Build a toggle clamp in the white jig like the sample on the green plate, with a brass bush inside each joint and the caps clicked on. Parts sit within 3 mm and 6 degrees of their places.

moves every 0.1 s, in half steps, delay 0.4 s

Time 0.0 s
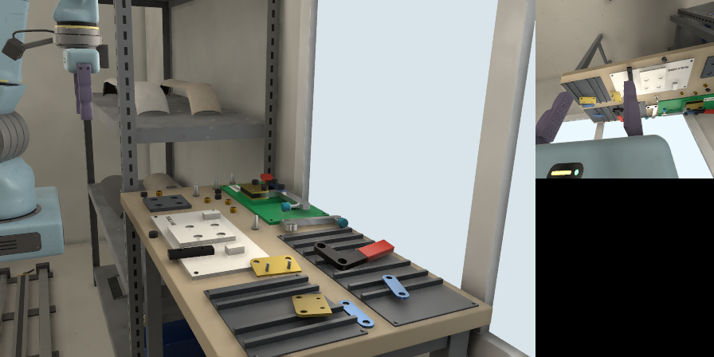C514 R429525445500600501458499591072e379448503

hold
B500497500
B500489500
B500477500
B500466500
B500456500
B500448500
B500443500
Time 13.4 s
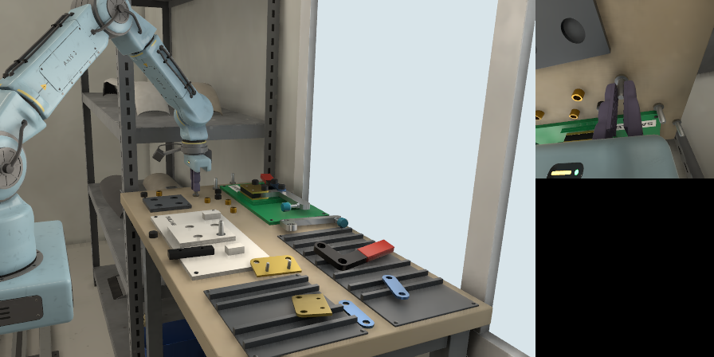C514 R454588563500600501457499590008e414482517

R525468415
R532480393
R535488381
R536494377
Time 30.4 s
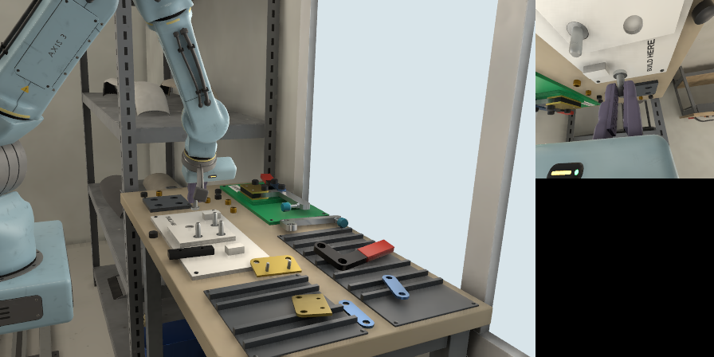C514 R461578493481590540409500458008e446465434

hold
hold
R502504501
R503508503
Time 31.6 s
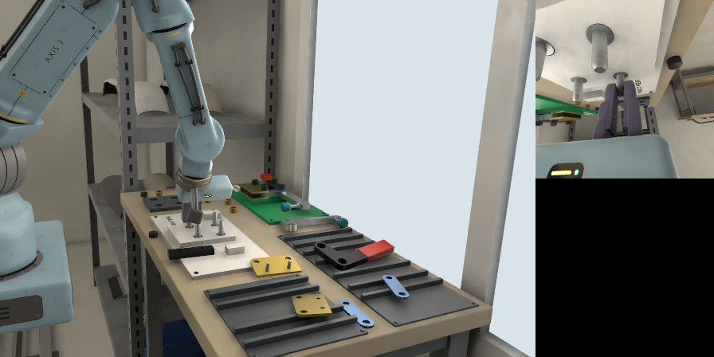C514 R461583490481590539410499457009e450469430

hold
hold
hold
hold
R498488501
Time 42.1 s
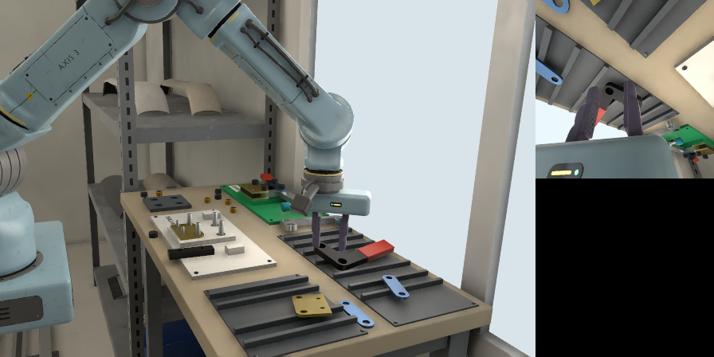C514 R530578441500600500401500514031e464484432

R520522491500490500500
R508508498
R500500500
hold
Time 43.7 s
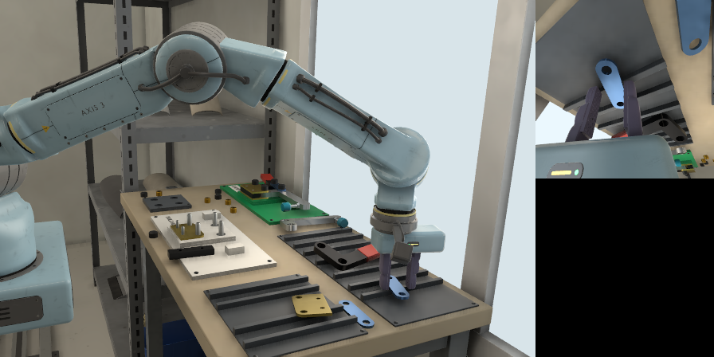C514 R550589430500600501401500488031e476504427

hold
hold
R499482502
R494462508
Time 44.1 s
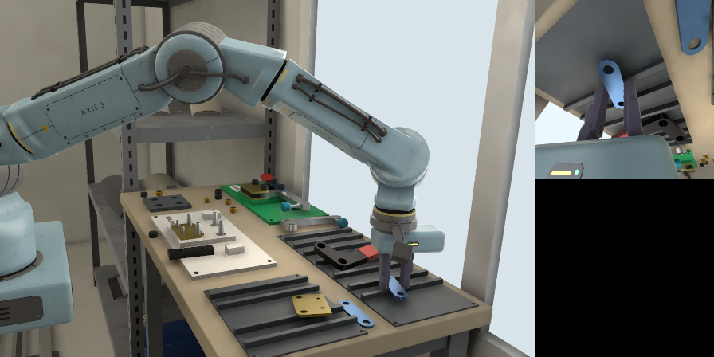C514 R550589430500600501401500488021e476504427

R476452529
R456458553
R437472576
R428486587
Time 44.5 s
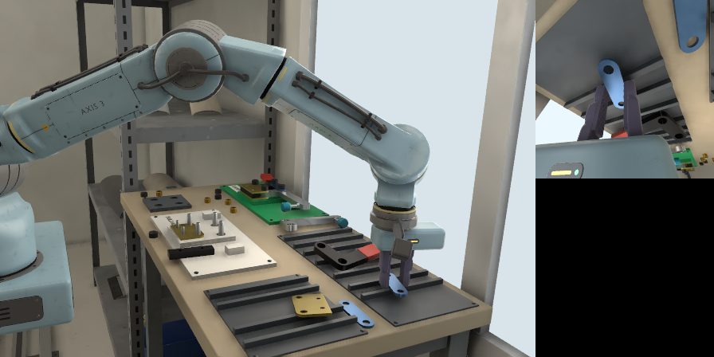C514 R550585430500600501401500488021e475501428

R422498590498500501500
R422502590
R422502590
R424502590
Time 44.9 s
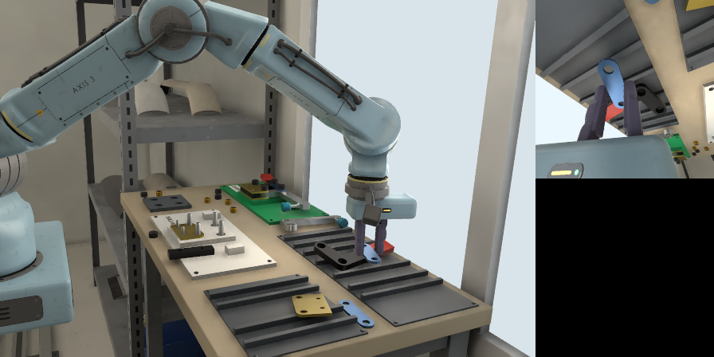C514 R537579445500600501401500488021e467487434

R424504590
R423504592
R423504592
R424508590
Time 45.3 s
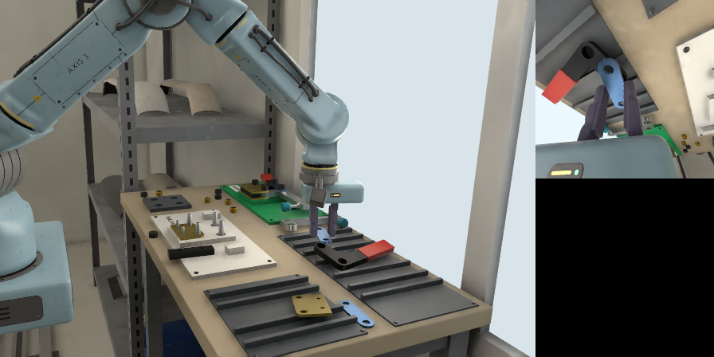C514 R520579464500600500401500488021e460477444

R429522585
R437534574
R459542548
R481542522
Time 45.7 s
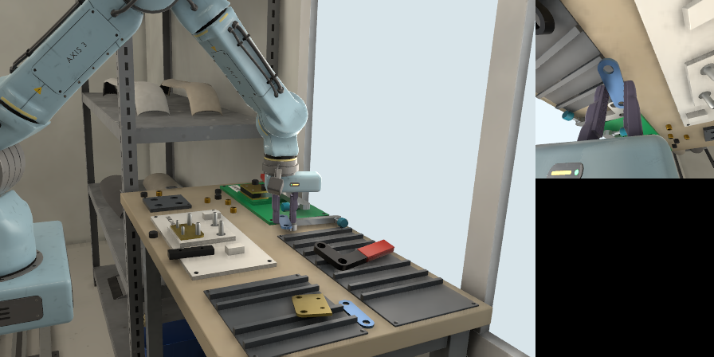C514 R501581486500600500401500488021e453472456

R495532505
R498518501
hold
R500502500
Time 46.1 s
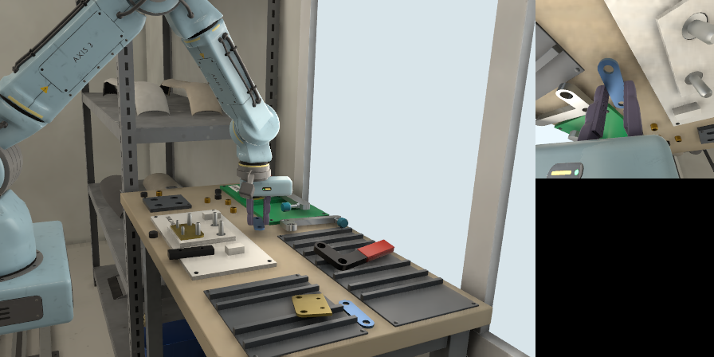C514 R494590495500600499401500488021e453474465

hold
hold
R500500500498500501510
R500500500498500501505
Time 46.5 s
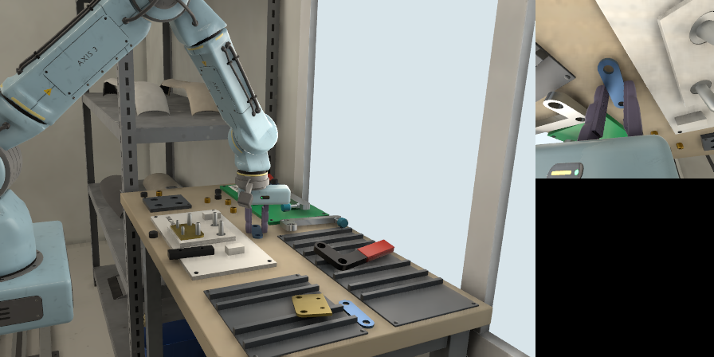C514 R494591495500600500401500488021e454475465

hold
hold
R500500500500500500504
R498500501
R496500499
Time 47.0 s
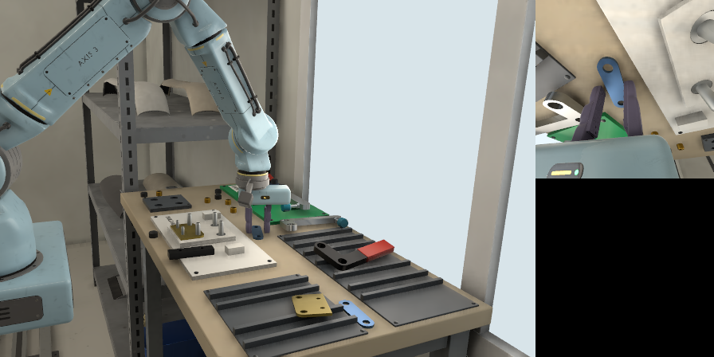C514 R494591495500600499401499488026e454475466

hold
hold
hold
hold
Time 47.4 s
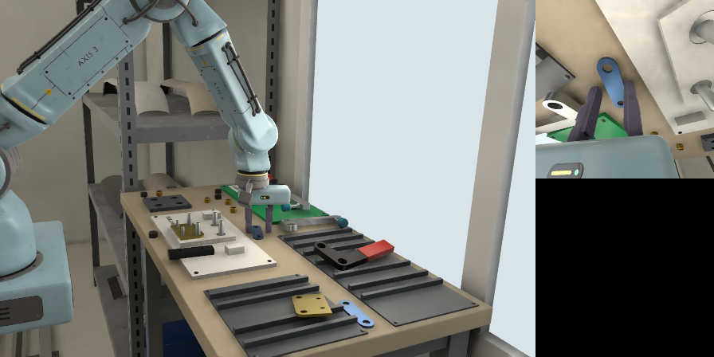C514 R493591495500600499401499488030e454475466

hold
R500502500502500499500
R502504499504500499470
R502502499504500499500
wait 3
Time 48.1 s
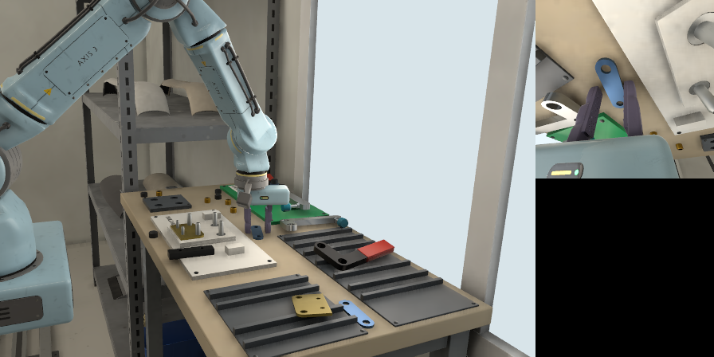C514 R493592495500600500401500488027e455475465

R500500500
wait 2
R498482499500498500500
R491464496500496500500
R467450486500488500500
R442446474499480502500
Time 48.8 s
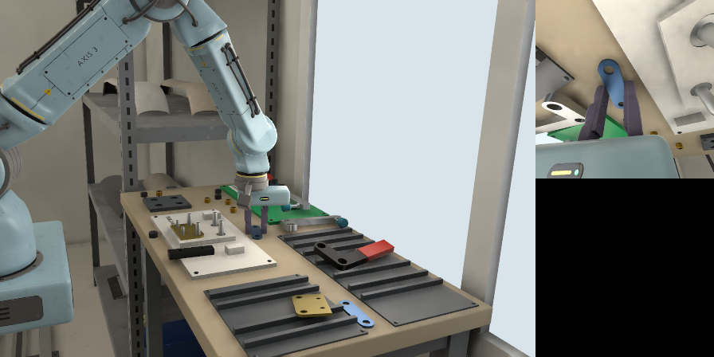C514 R493592495500600501401500488021e455475465

R425450466499478502500
R424466464501478502500
R443490473500482500500
R465508486498490501500
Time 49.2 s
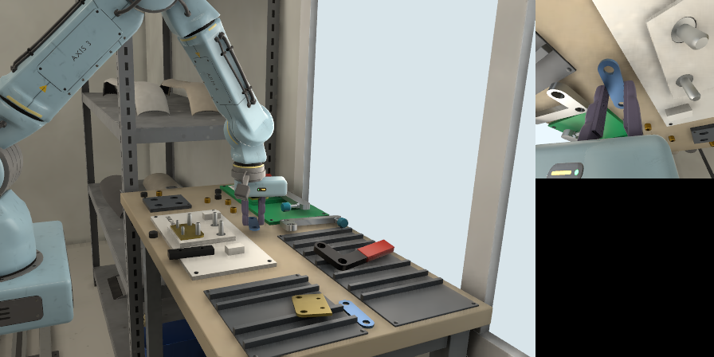C514 R488584493500600501402500482021e447467460

R486512495499496502500
hold
R499500498
hold
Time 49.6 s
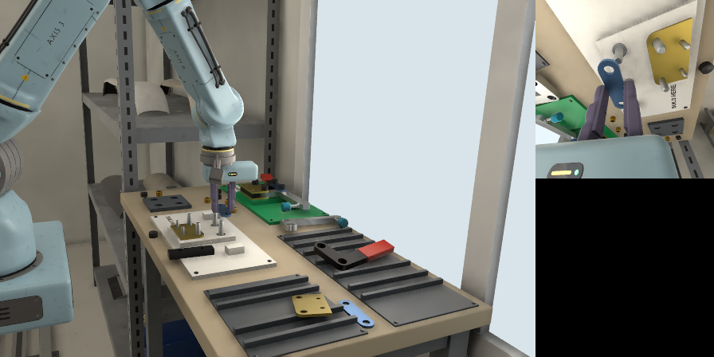C514 R474579486500600500405500468021e439461456

hold
hold
R502504501
R502506501
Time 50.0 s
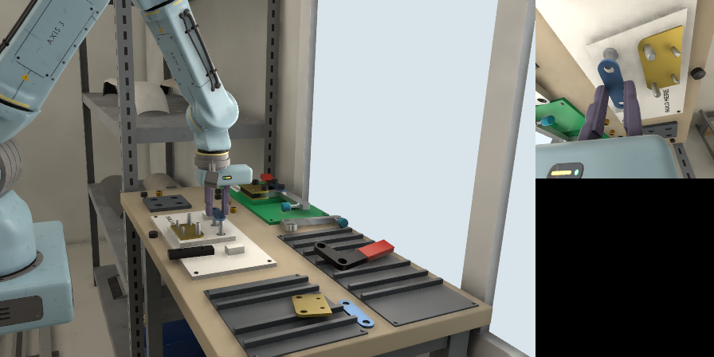C514 R474579486499600500406499467021e439461456

R502510501
R500514500
R500520500
R498522501
R498524501
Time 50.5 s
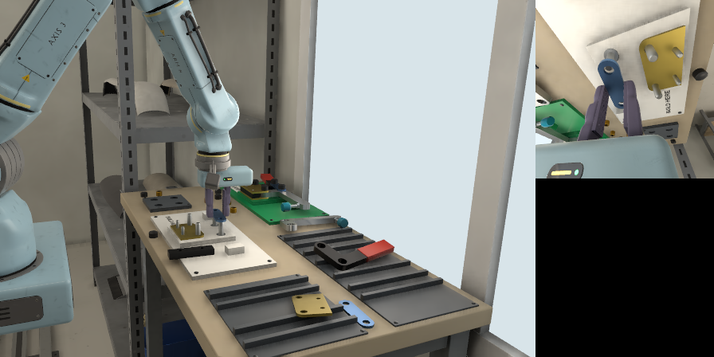C514 R474581486499600500406499467021e440462456

R500524500
R500514500
R500504500
hold
